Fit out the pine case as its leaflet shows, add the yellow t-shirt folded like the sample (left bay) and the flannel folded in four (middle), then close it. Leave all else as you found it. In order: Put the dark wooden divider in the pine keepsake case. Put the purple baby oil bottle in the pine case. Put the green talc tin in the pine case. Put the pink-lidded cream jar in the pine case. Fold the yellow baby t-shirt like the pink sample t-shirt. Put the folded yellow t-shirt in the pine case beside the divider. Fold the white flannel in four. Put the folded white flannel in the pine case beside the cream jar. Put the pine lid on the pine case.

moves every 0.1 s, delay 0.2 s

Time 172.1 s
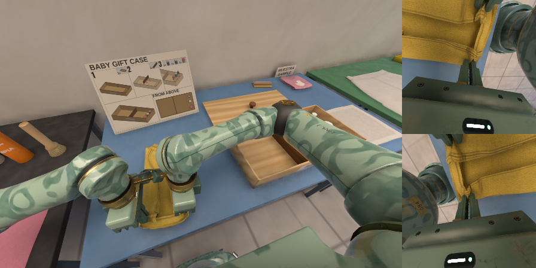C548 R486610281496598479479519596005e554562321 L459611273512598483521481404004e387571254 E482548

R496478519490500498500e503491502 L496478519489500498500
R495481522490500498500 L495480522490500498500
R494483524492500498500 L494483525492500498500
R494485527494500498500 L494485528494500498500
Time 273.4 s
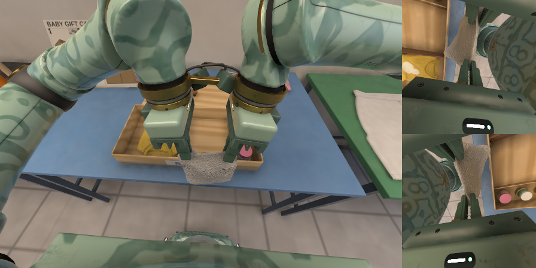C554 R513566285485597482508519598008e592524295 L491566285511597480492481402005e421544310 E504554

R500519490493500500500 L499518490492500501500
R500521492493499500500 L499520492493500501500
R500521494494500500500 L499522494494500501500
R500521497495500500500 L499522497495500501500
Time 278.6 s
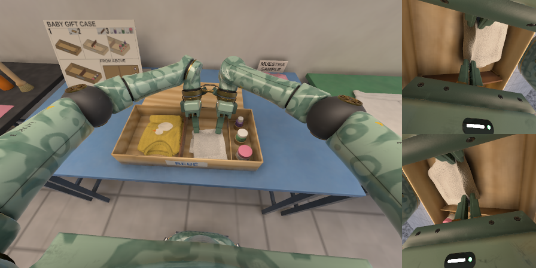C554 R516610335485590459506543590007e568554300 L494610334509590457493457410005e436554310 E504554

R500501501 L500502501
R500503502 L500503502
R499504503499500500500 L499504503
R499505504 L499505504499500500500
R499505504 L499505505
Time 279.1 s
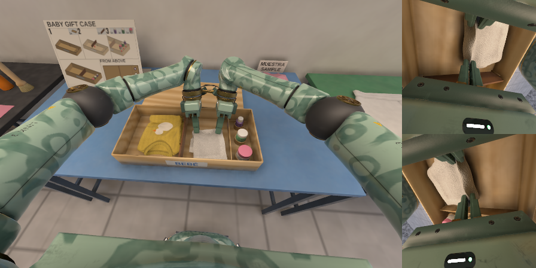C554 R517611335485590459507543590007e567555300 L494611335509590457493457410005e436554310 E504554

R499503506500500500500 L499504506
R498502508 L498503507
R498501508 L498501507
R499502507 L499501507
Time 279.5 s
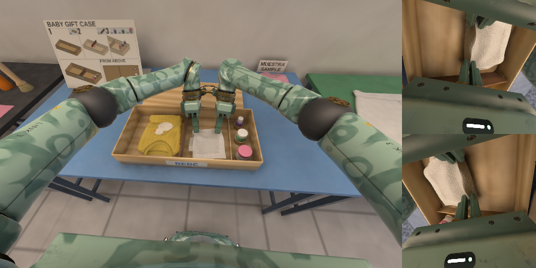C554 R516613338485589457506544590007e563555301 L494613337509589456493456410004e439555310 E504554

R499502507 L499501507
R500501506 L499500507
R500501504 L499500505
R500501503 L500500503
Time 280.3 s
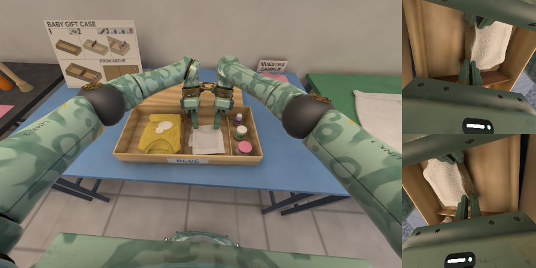C554 R515613343485590458507543590007e554554301 L493614342509589456493456410004e444553310 E504554

hold
hold
hold
L500500501
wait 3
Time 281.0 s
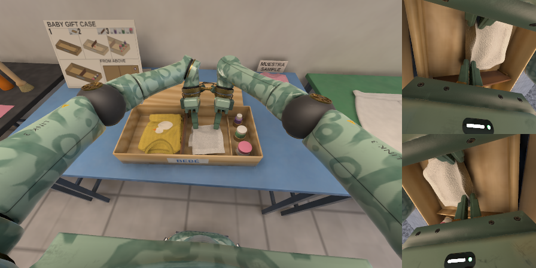C554 R515613343485590458507543590007e554554301 L493614342509589456493457410004e444553310 E504554

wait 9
R500498499501500500500 L500498499502500500500
R500495498503500500500 L500494499504500500500
R501490497506500500500 L500490497506500500500
R501487496509500500500 L501486496508500499500
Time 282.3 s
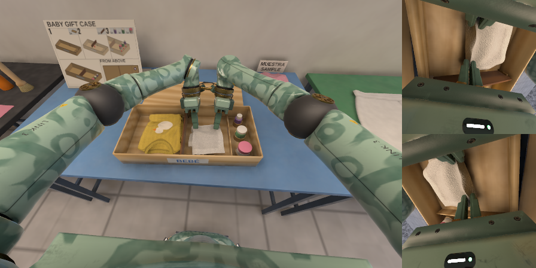C554 R515613342485590459507542591007e555554301 L493613342509590458493458409004e443553310 E504554

R501484495510500500500 L501483496510500499500
R501482495511500499500 L501482495512500499500e476500499
R501481496512500499500 L501482496512500499500
R501482496512500500500 L500482496512500499500
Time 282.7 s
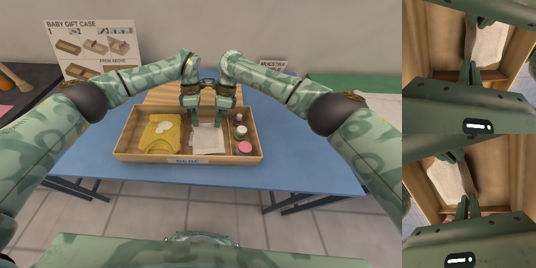C554 R516607341486595472507529595007e568552301 L493607341510595470493471405004e434552310 E504554

R501482496512500500500 L501481497513500499500
R500482496513500499500 L501482497513500499500
R500482499513500499500 L501483499513500499500
R501483502512500500500 L500483501513500499500
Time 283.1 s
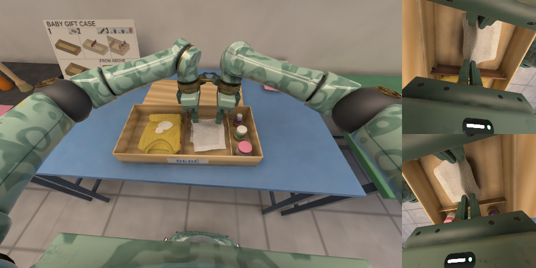C554 R516599339487599491508510599007e578548300 L494599339511599489493490401004e426550310 E504554

R501484504512500500500 L501484503512500499500
R501485504512500499500 L501484504512500499500
R500484504513500499500 L501484504513500499500
R501485505513500499500 L500485505513500499500
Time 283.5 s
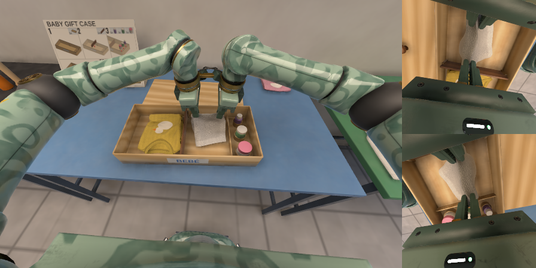C554 R516591340488599510508491599007e584545298 L494592340513599508493509401004e421548309 E504554

R501489506512500499500 L500489506513500499500
R500494506512500499500 L501494506512500499500
R500497506511500499500 L500497506511500499500
R501498505509500500500 L500498505510500499500
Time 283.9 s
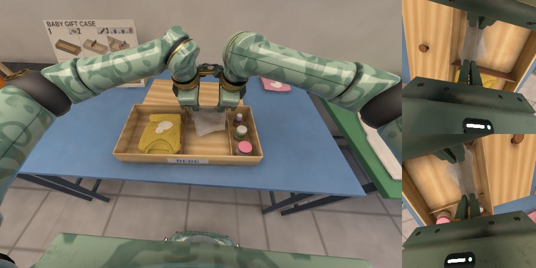C554 R517586343490595529507472596007e587543298 L494587342514595527493528404004e418545309 E504554

R500499503508500500500 L500498503508500500500e497494500
R500499502506500500500 L501498502506500500500
hold
R500499500 L500500500
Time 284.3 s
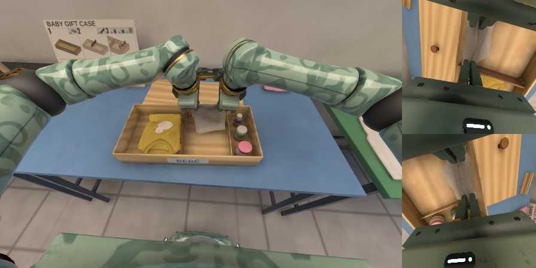C554 R517585345491591541507459591007e588544297 L494586345515591540493541409004e416545309 E504554

hold
hold
hold
hold
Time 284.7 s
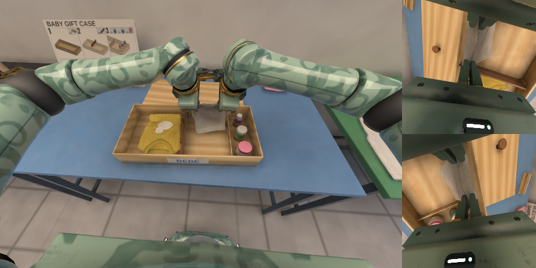C554 R517585345491590542507458591007e589544297 L495586345515590541493542410004e416544309 E504554

hold
L500499499
hold
hold
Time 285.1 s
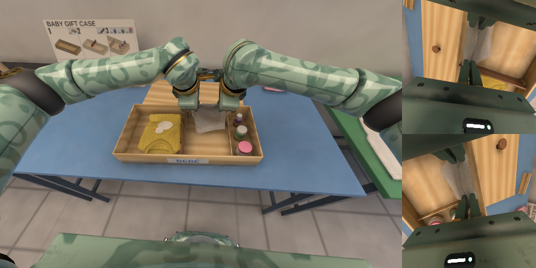C554 R517585345491590542507458591007e589544297 L495586345515590541493542409004e416544309 E504554

hold
hold
hold
hold
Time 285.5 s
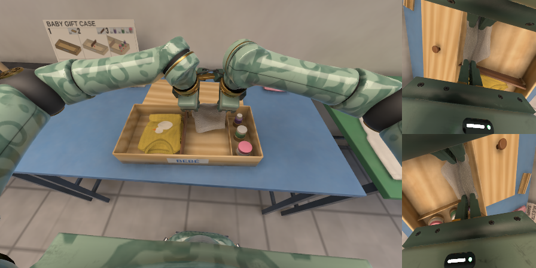C554 R517585345491590542507458591007e589544297 L495586345515590541493542410004e416544309 E504554

hold
hold
hold
hold
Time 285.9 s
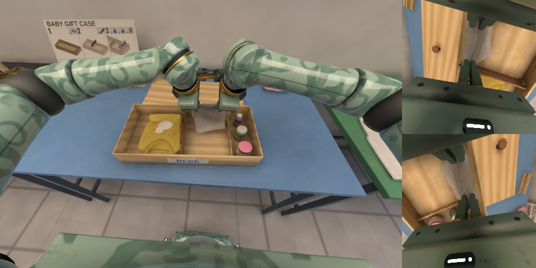C554 R517585345491590542507458591007e589544297 L495586345515590541493542410004e416544309 E504554

hold
hold
R500496500501500499500 L500496500501500500500
R500492501 L500492501502500500500
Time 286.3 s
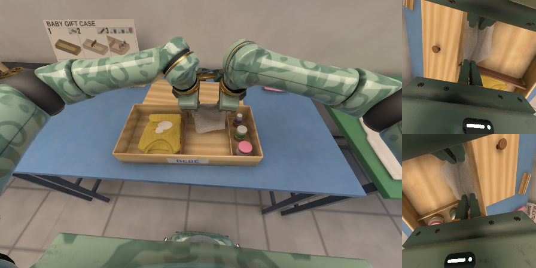C554 R517585345491590542507458591007e589544297 L495586345515590541493542410004e416544309 E504554

R500488502502500500500 L500487502502500500500
R500484503503500500500 L500483503503500500500
R501480505504500500500 L500480505504500500500
R500478507504500500500 L500478507504500500500
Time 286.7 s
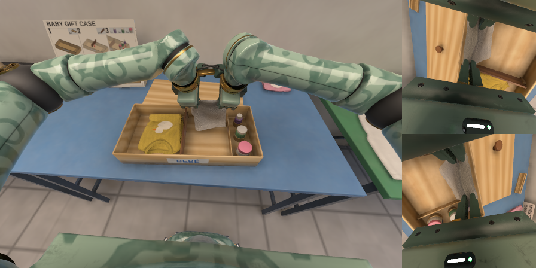C554 R517581346491589544507456590007e588542297 L495582346515589543494544410004e416542309 E504554

R500479510504500500500 L501479509504500500500
R501480512504500500500 L501480512504500499500
R501483512503500500500 L501483512504500499500e501488500
R500485510503500499500 L501484510504500500500e501489500
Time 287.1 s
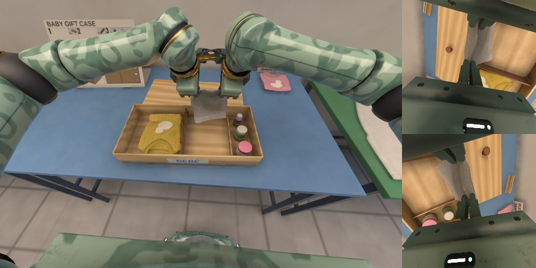C554 R517572350491586549506451587007e588538297 L495573349515587547494549413004e416537309 E504554

R500488507 L501488507
R501492505502500500500 L500492505502500500500
R501495503 L500496502
L500498500
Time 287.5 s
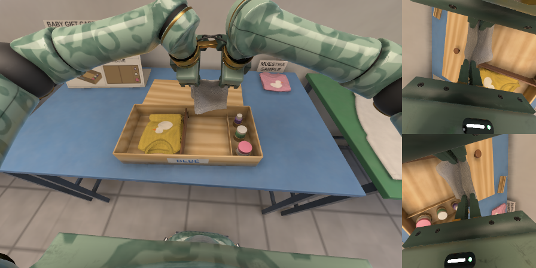C554 R517567354492585552506448585007e587535298 L495567354516585551494552415004e417534310 E504554

hold
hold
hold
hold
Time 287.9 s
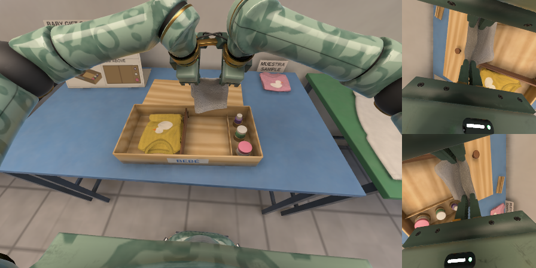C554 R518566355492584553506447585007e587535298 L495567354516584551494553415004e418533310 E504554

hold
hold
R500499503 L500499503
R500499507 L500499507
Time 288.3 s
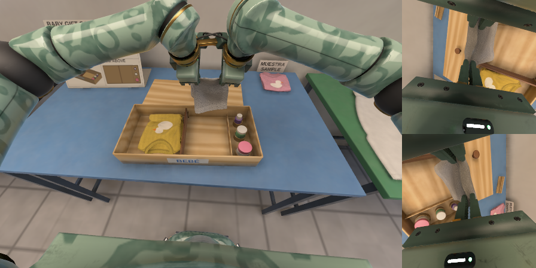C554 R518566355492584553506447585007e587535298 L495567354516584551494553415004e417533310 E504554

R499499511 L500498511
R499498515 L500498515
R500497518 L500497518
R500498520 L500498520
